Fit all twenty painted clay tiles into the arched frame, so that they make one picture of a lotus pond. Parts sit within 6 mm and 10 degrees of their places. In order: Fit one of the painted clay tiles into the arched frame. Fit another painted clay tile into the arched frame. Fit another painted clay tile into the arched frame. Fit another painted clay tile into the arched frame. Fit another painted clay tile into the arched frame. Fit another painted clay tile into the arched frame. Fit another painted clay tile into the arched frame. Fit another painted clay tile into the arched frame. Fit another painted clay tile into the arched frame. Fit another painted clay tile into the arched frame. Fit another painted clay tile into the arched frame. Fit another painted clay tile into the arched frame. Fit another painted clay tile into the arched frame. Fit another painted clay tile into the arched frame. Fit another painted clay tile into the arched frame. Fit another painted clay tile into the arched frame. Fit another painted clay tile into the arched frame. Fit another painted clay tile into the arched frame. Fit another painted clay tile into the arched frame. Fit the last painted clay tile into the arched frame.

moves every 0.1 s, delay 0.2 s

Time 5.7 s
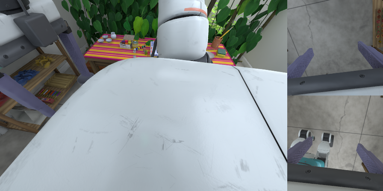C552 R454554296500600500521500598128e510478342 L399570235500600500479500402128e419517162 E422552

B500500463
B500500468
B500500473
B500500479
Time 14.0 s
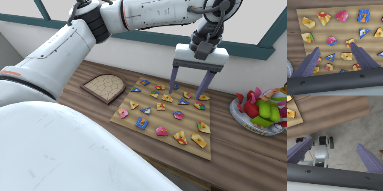C547 R594568239499600501567501426128e606495164 L539575321500600500404500529088e466520336 E536547

R527519484500512499500 L489511498500481501460
R519512488499508499500 L489511498500481501464
R511507493499505499500 L489510498500481500500
R505503497 L488510499500480500500
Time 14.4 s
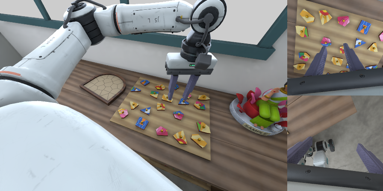C547 R609579229499600501551501414128e610511154 L534580321500600500400500496048e461521337 E536547

L488510499500480500500
R500500500 L489510498500481500500e489499501
L489510498500481500500
L489510498500481500500
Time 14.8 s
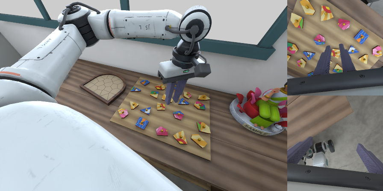C547 R612581228500600500549500413128e610514153 L529584320500600500405500470025e456523338 E536547

L489511498499481500500
L488511499500481500500
L489510499500481500500
L489510498500481500500
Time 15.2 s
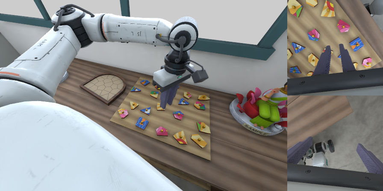C547 R611581228500600500549500413128e610514153 L524590319500600500420500441025e452524338 E536547

L488510498500481500500
L488510498500481500500
L489510498500481500500
L489511498500481500500
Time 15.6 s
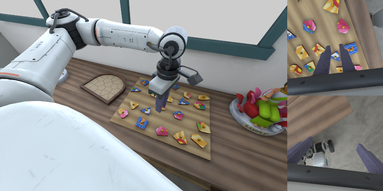C547 R611581228500600500549500413128e610514153 L518594318500600500440500420025e447526339 E536547

L489511499500481500500
L489510499499481500500
L489510498499480500500e489501499
L489510498500480500500
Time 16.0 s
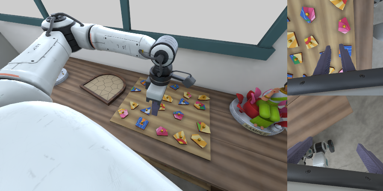C547 R611581228500600500549500413128e610514153 L514598318500600501463501407025e442528339 E536547

L489510498500481500500
L489511498500481500500
L488510498500481501500
L489510499500481501500
